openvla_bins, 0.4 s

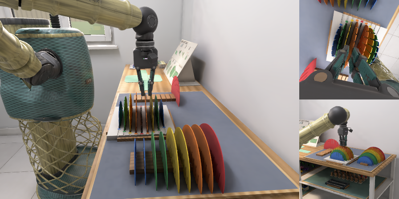R -13 -38 661, 2 92 39, -100 4 -5, 13. Camera 364, -1 -93 -38

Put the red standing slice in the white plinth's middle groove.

165 86 179 127 128 128 30
